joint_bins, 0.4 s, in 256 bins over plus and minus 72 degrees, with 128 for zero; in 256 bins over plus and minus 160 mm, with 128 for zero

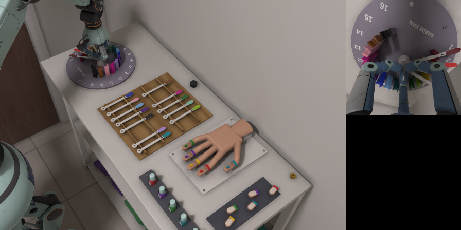R joints -31 47 83 -6 43 -52, 482 301 842, 1 0 -100, 4 100 0, 10, tips 0 -12 133, 12 7 133, -11 7 132. Torso joints 281. Base. Camera 78 -766 1829, 37 52 -77, 82 -57 0

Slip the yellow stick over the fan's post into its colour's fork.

128 130 127 126 128 131 0 128 128 128 128 128 128 128 128 128 128 128 128 128
